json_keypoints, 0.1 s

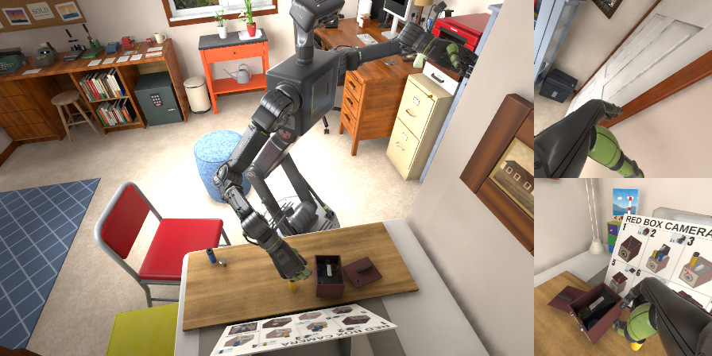R 370 -533 136, 28 46 -85, 86 -51 1, 9, tips 15 30 125, 15 64 125, 6 44 74, -10 41 66, -21 39 60. L 538 124 553, 73 -65 -20, -60 -75 26, 96, tips 15 12 123, 21 -106 124, 4 -106 125, -13 -107 122, -28 -104 102. Base. Camera 578 -901 939, -48 53 -69, 79 61 -8
{"right": {"points": [337.3, -587.3, 237.3, 357.6, -525.1, 135.7, 383.0, -540.0, 135.9], "thumb": [14.8, 29.5, 124.5], "index": [15.2, 64.3, 125.2], "middle": [5.9, 43.7, 74.2], "ring": [-9.8, 40.6, 65.8], "little": [-21.0, 38.9, 59.8]}, "left": {"points": [450.9, 202.4, 576.7, 503.5, 80.2, 567.6, 573.5, 167.7, 537.5], "thumb": [15.0, 12.0, 123.1], "index": [21.1, -105.6, 124.2], "middle": [4.0, -106.2, 125.3], "ring": [-12.6, -106.9, 121.5], "little": [-28.2, -104.4, 102.2]}, "base": [0.0, 0.0, 0.000]}

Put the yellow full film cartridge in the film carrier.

{"right": {"points": [312.6, -588.6, 235.0, 350.3, -529.6, 136.4, 371.3, -550.4, 136.5], "thumb": [14.5, 29.3, 124.7], "index": [15.2, 64.9, 125.8], "middle": [6.2, 43.5, 74.0], "little": [-21.6, 38.9, 59.9]}, "left": {"points": [451.0, 202.5, 576.6, 503.6, 80.3, 567.6, 573.6, 167.8, 537.5]}, "base": [-0.3, -0.1, 0.000]}
